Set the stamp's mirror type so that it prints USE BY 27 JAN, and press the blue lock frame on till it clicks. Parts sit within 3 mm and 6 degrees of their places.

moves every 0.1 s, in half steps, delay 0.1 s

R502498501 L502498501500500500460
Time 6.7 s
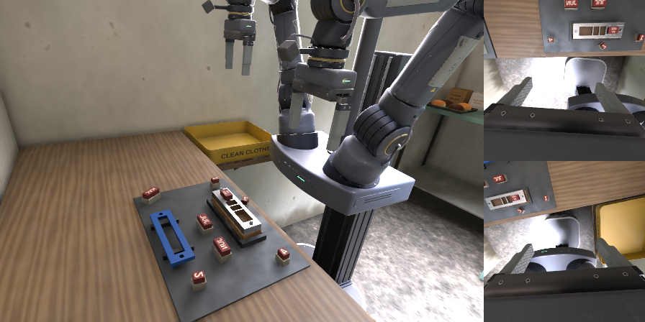C526 R499526450500600500459500591110e535471520 L538544373500600500459500591110e612473394

R502498504 L497504498500506500460
R501500506 L486514492500514500460
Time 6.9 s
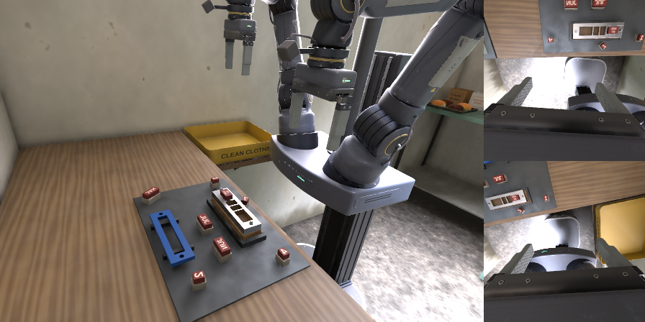C526 R499526450500600500459500591110e535471519 L538544373500600500460500592110e612473393

R500500512 L469530478500532500500
R499498516 L448548463500552500460
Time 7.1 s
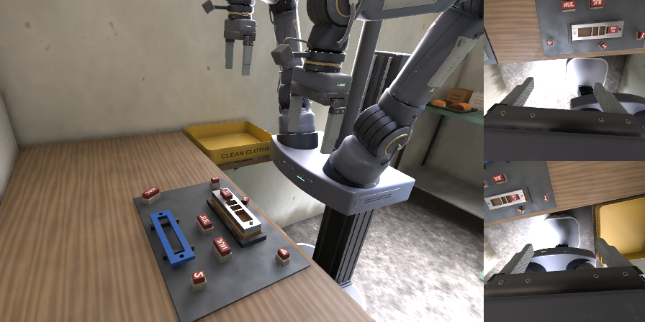C526 R499526451500600500459500591110e535471520 L535547371500600500467500594097e610473393

R499498521 L430562449499568502460
R500500523 L419568440499578502460
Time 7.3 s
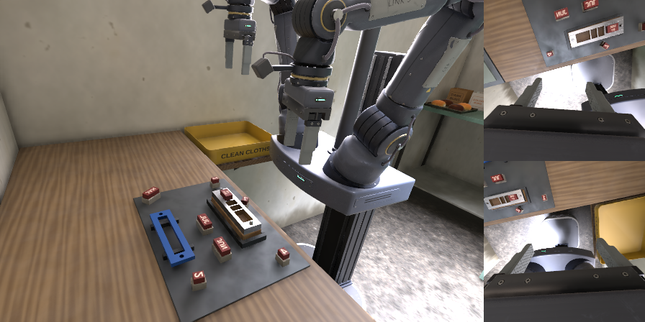C526 R499526452500600500459500591110e535471521 L529553366500600501489499599068e603473389

R499500525 L413574436499586502474
R499498525 L413574436499586502500
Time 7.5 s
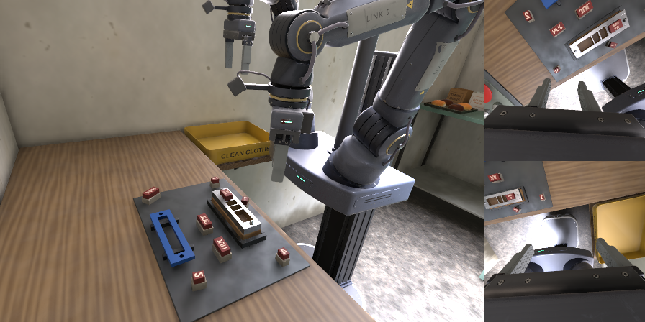C526 R498526455500600500459500591110e536471523 L519561359501600501520499598040e592475384

R500498526 L411574435499588502500
R500498526 L411574435499588502500
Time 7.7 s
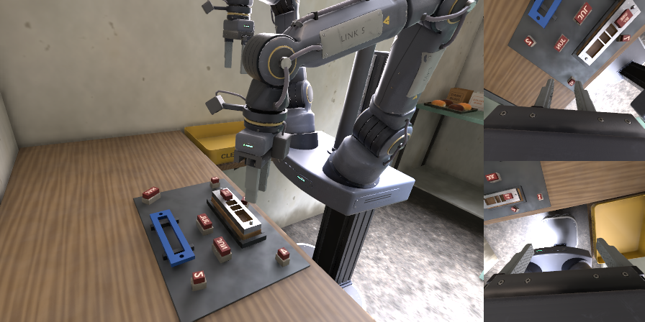C526 R498526458500600500459500591110e537471525 L510569352501600501551499586035e581480378

R499498525 L417574441499582502500
R499500525 L425574446499574502500
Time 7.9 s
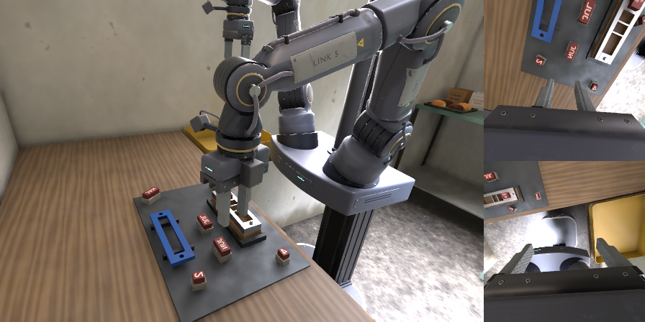C526 R498526460500600500459500591110e538471527 L500578345501600501576499565035e570488371

R500500523 L444568461499556502500
R501498522 L464564475499536502500
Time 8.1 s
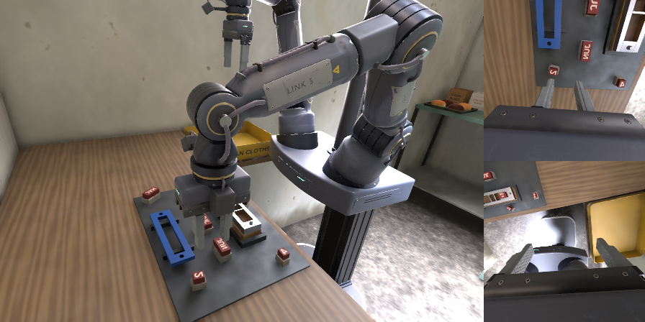C526 R497527463500600500459500591110e539471528 L492586339501600501590499543035e562497366

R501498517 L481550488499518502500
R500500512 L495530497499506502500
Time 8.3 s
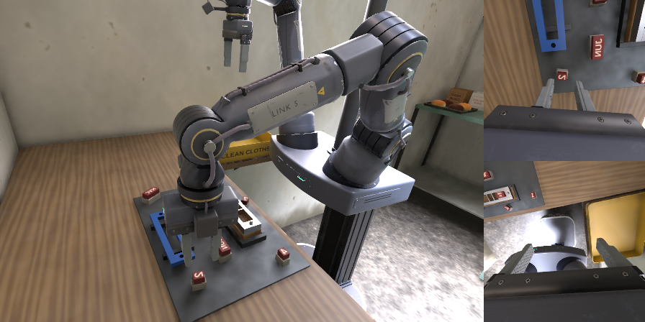C526 R497526465500600500459500591110e540472530 L489593337501600501594499533035e557503363

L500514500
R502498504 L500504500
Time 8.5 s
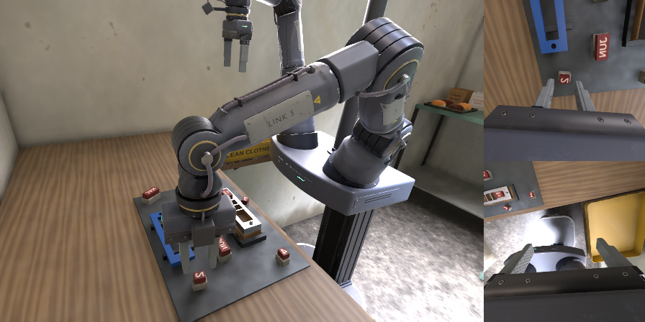C526 R497526465500600500459500591110e540472531 L489596336501600501595499532035e556505362

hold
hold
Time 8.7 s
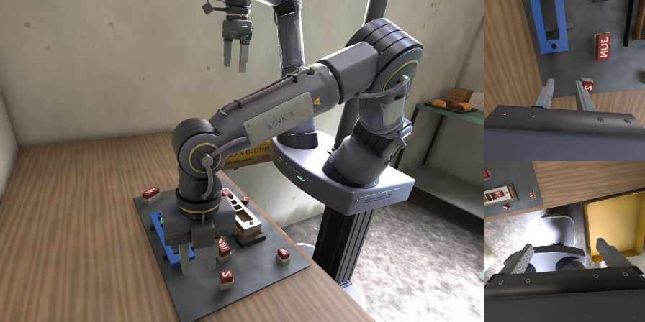C526 R497526466500600500459500591110e540472531 L489596336500600500595500532035e556506362

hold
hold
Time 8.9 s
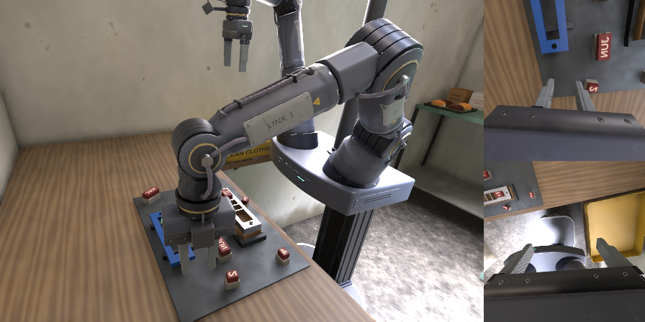C526 R497526466500600500459500591110e541472531 L489596336500600500595500532035e556506362

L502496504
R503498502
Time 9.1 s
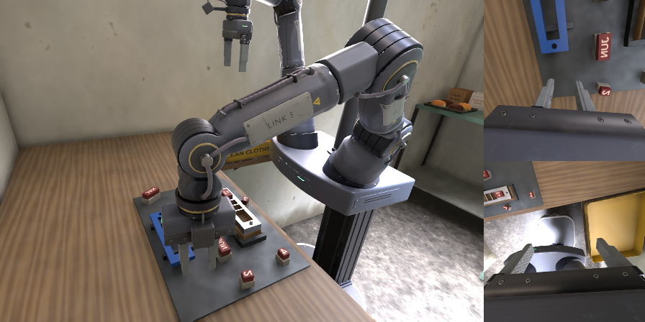C526 R497526466500600500459500591110e540472531 L489596336500600500595500532035e556506362

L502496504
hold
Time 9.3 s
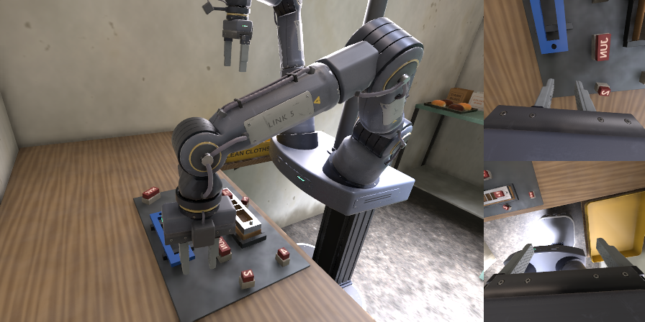C526 R497526466500600500459500591110e541472531 L489596337500600500595500532035e556506362

hold
L503498502
L513498501
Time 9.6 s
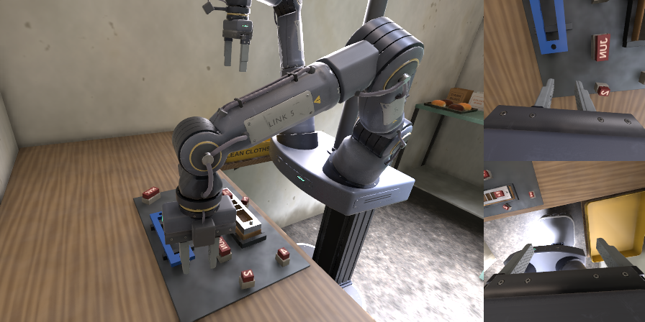C526 R497526466500600500459500591110e541472531 L489596337500600500595500532035e556505362

L527498502
L549498505500502500500
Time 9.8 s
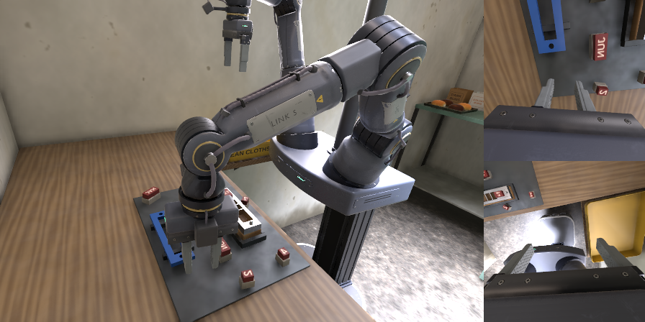C526 R497526466500600500459500591110e541472531 L490596337500600500595500532035e557505362

L567500506
L576500507500502500500
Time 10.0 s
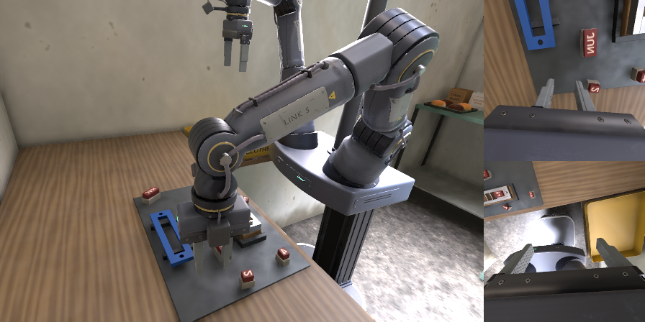C526 R497526466500600500459500591110e541472531 L496596337500600500595500531035e560502362

L573498508500502500500
R501500503 L555498506
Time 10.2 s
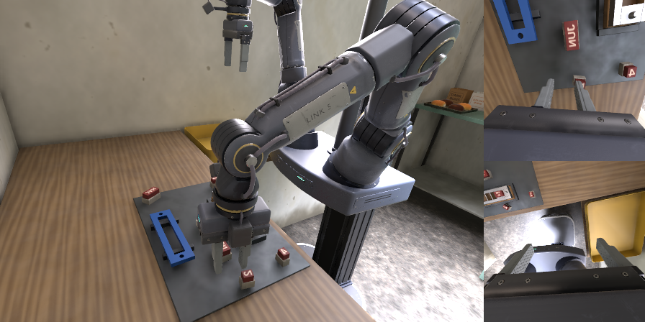C526 R497526466500600500459500591110e541472531 L505596338500600500595500530035e566498362

L533498504
L518498502
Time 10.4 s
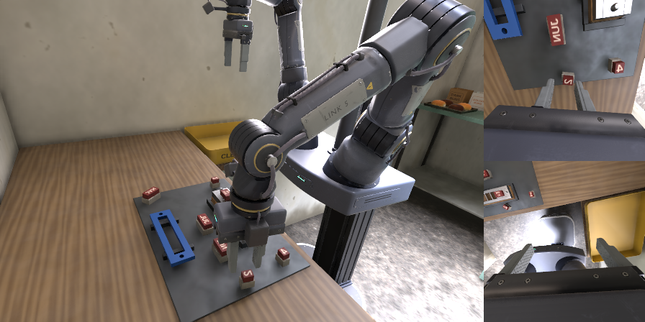C526 R497526466500600500459500591110e541472531 L510596339500600500595500530035e570495363

hold
hold
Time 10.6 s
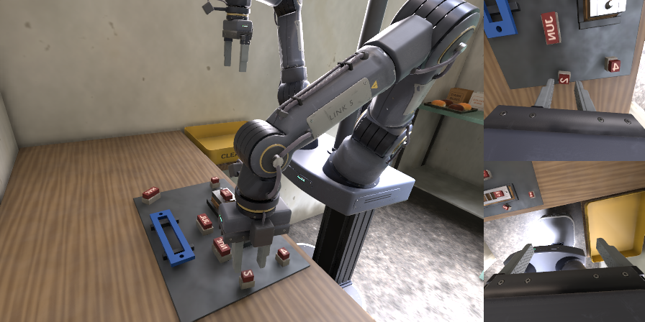C526 R497526466500600500459500591110e541472531 L511596339500600500595500530035e572494363

hold
L499510502500502500500
L499522502
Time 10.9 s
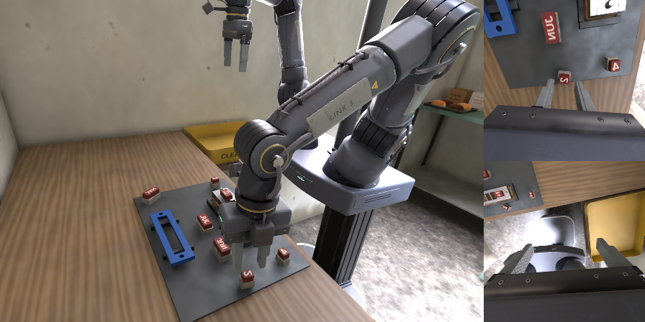C526 R497526466500600500459500591110e541472531 L511596338500600500595500530035e572494363

L501528503
L501526503500502500465
